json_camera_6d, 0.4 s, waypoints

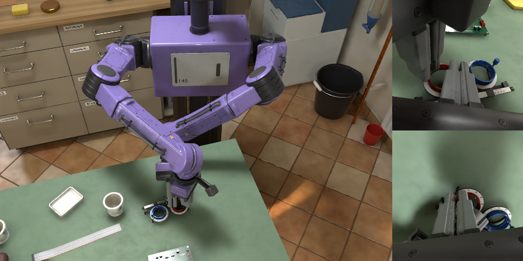R -27 210 1251, 0 66 75, -43 68 -60, 7. L -71 219 1256, 4 96 -29, -100 3 -4, 3. Base. Camera 1129, 0 -66 -75
{"right": {"position": [-0.027, 0.210, 1.251], "rotation": [0.904, 0.319, -0.284, -0.427, 0.680, -0.597], "gripper": 0.007}, "left": {"position": [-0.071, 0.219, 1.256], "rotation": [0.026, -0.292, -0.956, -0.999, 0.035, -0.038], "gripper": 0.003}, "base": [0.000, 0.000, 0.000]}

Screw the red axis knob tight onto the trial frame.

{"right": {"position": [-0.027, 0.210, 1.251], "rotation": [0.030, 0.747, -0.664, -1.000, 0.019, -0.024], "gripper": 0.000}, "left": {"position": [-0.071, 0.219, 1.257], "rotation": [0.026, -0.291, -0.956, -0.999, 0.035, -0.037], "gripper": 0.000}, "base": [0.000, 0.000, 0.000]}
